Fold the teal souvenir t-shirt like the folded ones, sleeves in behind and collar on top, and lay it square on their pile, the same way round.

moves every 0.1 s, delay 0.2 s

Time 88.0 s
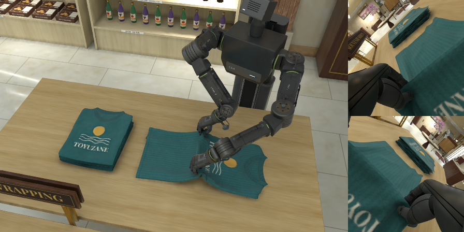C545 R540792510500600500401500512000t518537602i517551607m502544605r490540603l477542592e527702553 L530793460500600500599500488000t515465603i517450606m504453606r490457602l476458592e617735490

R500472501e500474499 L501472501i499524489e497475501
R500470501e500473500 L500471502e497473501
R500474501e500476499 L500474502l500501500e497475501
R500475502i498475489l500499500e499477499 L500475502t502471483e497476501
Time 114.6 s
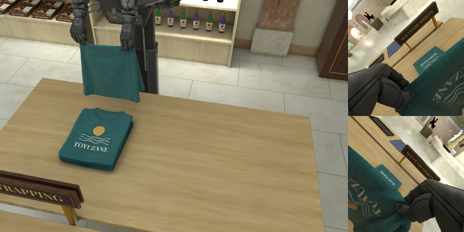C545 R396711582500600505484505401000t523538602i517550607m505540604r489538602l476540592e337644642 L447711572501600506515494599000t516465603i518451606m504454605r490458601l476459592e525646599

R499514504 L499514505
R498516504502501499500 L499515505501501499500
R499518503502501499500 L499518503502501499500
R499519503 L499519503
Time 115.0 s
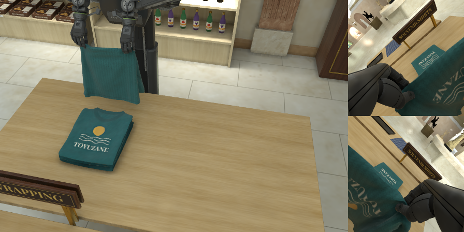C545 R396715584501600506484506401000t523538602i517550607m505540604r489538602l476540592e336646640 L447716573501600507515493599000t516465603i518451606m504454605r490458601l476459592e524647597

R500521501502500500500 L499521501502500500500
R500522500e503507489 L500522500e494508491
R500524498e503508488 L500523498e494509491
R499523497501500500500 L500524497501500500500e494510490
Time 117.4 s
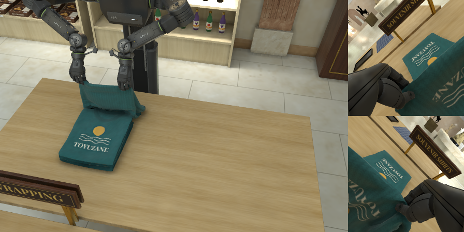C545 R391754561502599511484511402000t523538602i517550607m505540604r489538602l476540592e339672620 L442754550502599511516489598000t516465603i518451606m504454605r490458601l476459592e512671581

R498514483 L497514482
R498514483 L498514483
R498514483e506520492 L498514483
R497515483e504521493 L498514483e494521496
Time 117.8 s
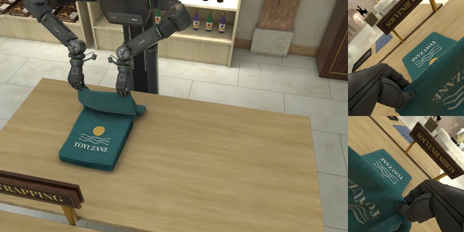C545 R389759555502599511484511402000t523538602i517550607m505540604r489538602l476540592e341676617 L440759544502599511516489598000t516465603i518451606m504454605r490458601l476459592e509676579

R497515483 L498514483
R497514483 L497514483
R497514482 L498515483
R497514483 L497515483
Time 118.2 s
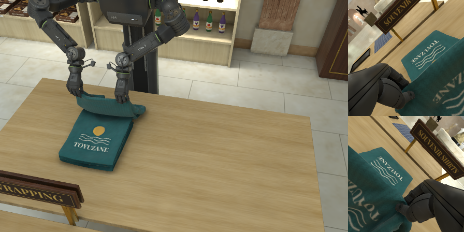C545 R388764548502599511484511402000t523538602i517550607m505540604r489538602l476540592e342682614 L439764538502599511516489598000t516465603i518451606m504454605r490458601l476459592e507681578

R497514483 L498514482
R497515483 L497514483
R497515483 L498514483
R498515483 L498515483
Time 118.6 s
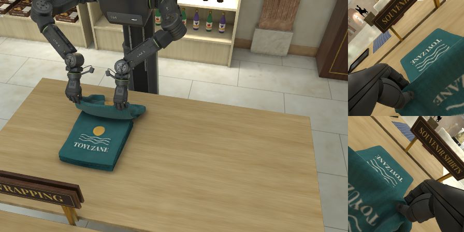C545 R387769542502599511484511402000t523538602i517550607m505540603r489538602l476540592e345686612 L438769532502599511516489598000t516465603i518451606m504454605r490458601l476459592e503686577

R497514483 L498514483
R498513484 L498513484
R498512486e515513492 L498512485
R498511487e515510493 L498511487
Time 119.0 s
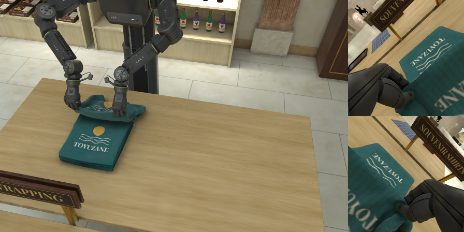C545 R385775536502599511484511402000t523538602i517550607m505540603r489538602l476540592e349691609 L437774525502599511516489598000t516465603i518451606m504454605r490458601l476459592e499691577

R498510488 L498510489
R498509490 L498509490
R498507491 L499508491
R499506493 L499506493
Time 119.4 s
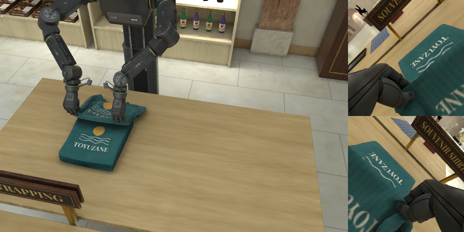C545 R384779531502599511484511402000t523538602i517550607m505540603r489538602l476540592e353694607 L436778521502599511516489598000t516465603i518451606m504454605r490458601l476459592e495695576

R499505494 L499504494
R499504496 L499504496
R499502497 L500503497
R500501499
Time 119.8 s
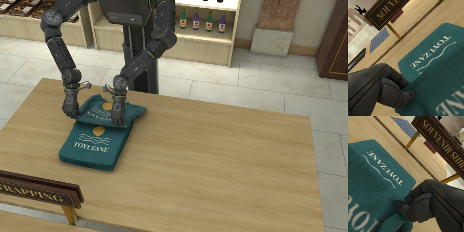C545 R384781528502599511484511402000t523538602i517550607m505540603r489538602l476540592e356697606 L435781518502599511516489598000t516465603i518451606m504454605r490458601l476459592e492698577

R500500500 L500500500
hold
hold
hold
hold
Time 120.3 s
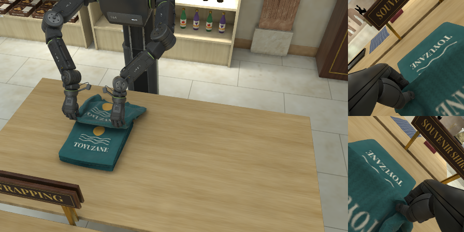C545 R384782527502599510484510402000t523538602i517550607m505540603r489538602l476540592e357699606 L435782517501599510516489598000t516465603i518451606m504454605r490458601l476459592e491699577

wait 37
B506500500
B516500500
B527500500
B535500500
B541501499
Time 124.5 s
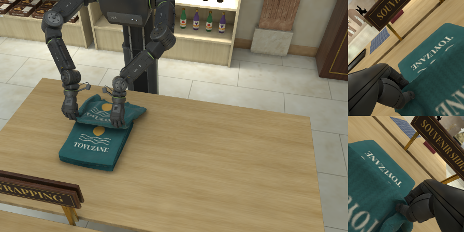C545 R383781526501600510484510402000t523538602i517550607m505540603r489538602l476540592e356699603 L434781515501599510516490598000t516465603i518451606m504454605r490458601l476459592e490700574

Lm500511495 B543501499
B543500500
B539500500
Li498524489 B532500500
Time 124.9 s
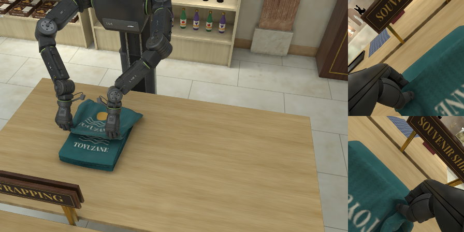C545 R379782508502599511484511402000t523538602i517550607m505540603r489538602l476540592e353699587 L430782497502599511516489598000t516465603i518451606m504454606r490458601l476459592e487700558

Lt501470483 B522500499
B511500500
Ll501501500
Lm501511494
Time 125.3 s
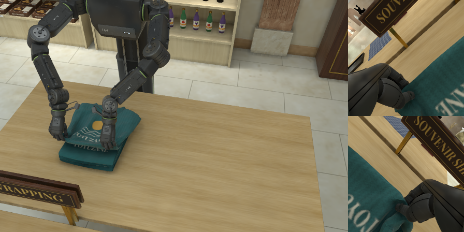C545 R376782494502599511484511402000t524538602i517549607m505540603r489538602l476540592e350698573 L428782483502599511516489598000t516465603i518451607m503455606r490458601l476459592e484699544

Li498525489
hold
Lt502469482
hold
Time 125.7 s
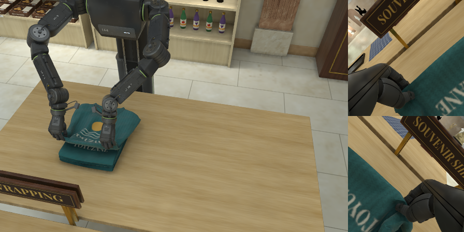C545 R377781495502599510484510402000t524538602i517549607m505540603r489538602l476540592e350698572 L428781484501599510516490598000t516465603i518451607m503455606r490458601l477460592e484699543

hold
hold
hold
hold
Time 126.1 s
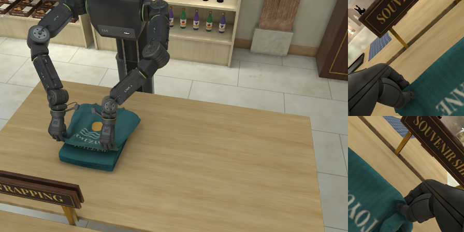C545 R376782494502599510484511402000t524538602i517549607m505540603r489538602l476540592e350699572 L427782483501599511516489598000t516466604i518452607m503455606r490458601l477460592e484699543

hold
hold
hold
hold
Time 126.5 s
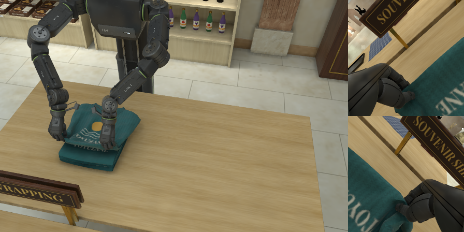C545 R376782494502599510484510402000t524538602i517549607m505540603r489538602l476540592e350699572 L428782483501599510516489598000t516466604i518452607m503455606r490458601l477460592e484699543

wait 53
R500500501 L500500501
R500501500 L500501500
R500503499 L500503499
R500505498 L500505498
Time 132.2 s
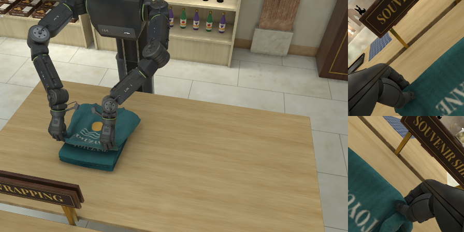C545 R376782494502599510484510402000t524538602i517549607m505540603r489538602l476540592e350699572 L428782483501599510516489598000t516466604i518452607m503455606r490458601l477460592e484699543

R499506497 L500506497
R499507497 L500507497
R499508497 L499507496
R499508496 L499508496
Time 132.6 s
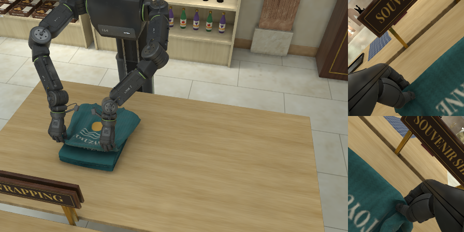C545 R376783493502599510484511402000t524538602i517549607m505540603r489538602l476540592e351700572 L427783482501599511516489598000t516466604i518452607m503455606r490458601l477460592e483701543

R498507496 L499508496
R498508496 L499508496
R498508496 L499507496
R499508496499500500500 L499508496
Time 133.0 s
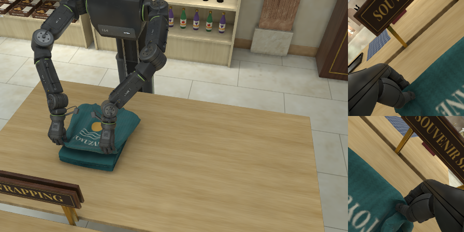C545 R376786491502599510484511402000t524538602i517549607m505540603r489538602l476540592e353703571 L427786480501599511516489598000t516466604i518452607m503455606r490458601l477460592e480704544

R499507496 L500507496
R499507496 L499507496
R499507496 L499507496
R499507497 L499506497
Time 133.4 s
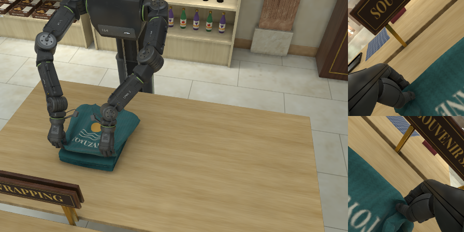C545 R375789489502599510484510402000t524538602i517549607m505539603r489538602l476540592e356707571 L426789478501599511516489598000t516466604i518452607m503455606r490458601l477460592e477708545

R499504498 L499505498
R500503499 L500503499
hold
hold
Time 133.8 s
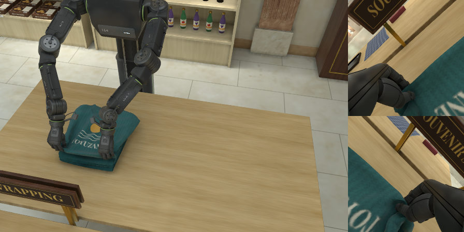C545 R374792487502599510484510402000t524538602i517549607m505539603r489538602l476540592e359710571 L426792477501599511516489598000t516466604i518451607m503455606r490458601l477460592e474711546

hold
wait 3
R500499500t494522487i499479491m499498498r500503501l499503501 L500499500499500500500t501473485i498521490m501508495r500499500l498498501
R500498499498500500500t491502498i500496498m499512502r499513502l497513503 L500499499498500500500t498494496i499503497m500494499r500491501l496486503
R499498499497500501500t489476503i501517500m499525503r498529502l499526502 L500499498497500500500t496520502i500481500m500478500r499476502l497474502
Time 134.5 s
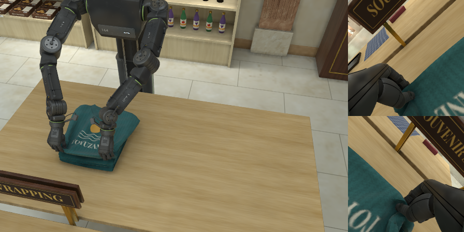C545 R374792487502600510484510402000t524538602i517549607m505539603r489538602l476540592e360711571 L426792476501599511516489598000t516466604i518451607m503455606r490458601l477460592e473712547

R499498499497500501500t489467502i500522499m500527502r498533500l502528500 L500499498496500500500t496530501i500477498m500475499r500473501l501473500
R499498499497500501500t491465500i500522498m500520500r501522498l503522498 L500498499496500500500t497533501i500476498m500479499r500479500l503478497
R500498499497500500500t497481499i500513498m500513499l502512498 L500498499t499518499i500488498
R500498499497500500500t499494499i500505499r502503499l501506498 L500497499497500500500t500506500i500496500m500496500r500495499l502494498
